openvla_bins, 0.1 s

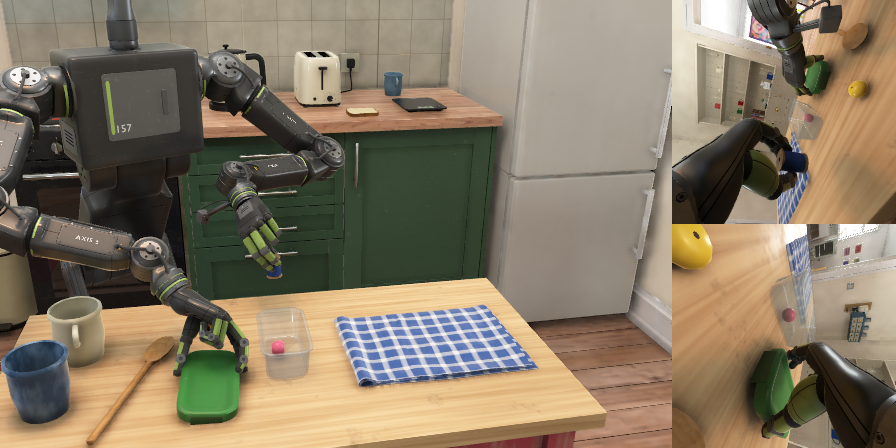R -218 248 1125, 7 94 -32, 99 -4 10, 93, tips 13 -7 124, 23 104 124, 5 97 126, -10 43 56, -22 42 51. L -127 77 1327, 60 80 4, 6 -10 99, 24, tips 15 -27 124, 24 -67 125, 6 -65 125, -10 -42 56, -22 -42 51. Camera 674, 0 -93 -37

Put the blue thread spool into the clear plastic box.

128 127 128 128 128 128 207 128 126 128 128 129 128 128 128 128 128 128 128 128 128 128 128 128 128 128 128 128 25 128 128 128 128 128 128 128 128 128 128 128 128 128 128 128
